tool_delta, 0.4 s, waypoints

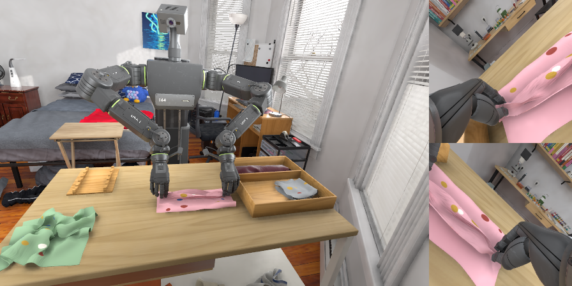R -143 474 654, 0 100 0, 25 0 -97, 0, tips 13 31 104, 18 43 106, 3 44 106, -11 38 102, -23 40 92. L 80 473 691, 0 100 0, -25 0 97, 0, tips 14 -36 103, 19 -47 106, 5 -44 105, -11 -39 102, -23 -40 92. Base. Camera 499, 3 37 93, 100 -8 0

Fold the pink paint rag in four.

R500504500t505539475i496475486m501486492r500500500 L500497501500500500500t505465476i497525487m499510494r500499500l500500500 B500500500
